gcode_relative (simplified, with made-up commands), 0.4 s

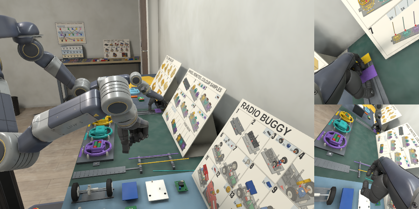R 502 -339 124, 0 0 -100, 35 94 0, 5, tips 17 32 106, 18 61 108, 6 44 74, -10 40 66, -22 39 60. L 690 249 1, 3 0 -100, -100 -3 -3, 23, tips 16 -20 107, 17 -73 107, 7 -43 74, -10 -40 66, -21 -39 59. Base. Camera 492 -911 473, 15 93 -34, 99 -17 -2

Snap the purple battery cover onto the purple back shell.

T1 G91 G1 X0.0 Y0.0 Z0.0 A0.0 B0.0 C0.0 S4.7
T2 G91 G1 X0.0 Y0.0 Z0.0 A0.0 B0.0 C0.0 S15.9
T2 M100 (thumb) 1.1 -5.0 0.0
T2 M100 (index) 0.0 4.2 0.8
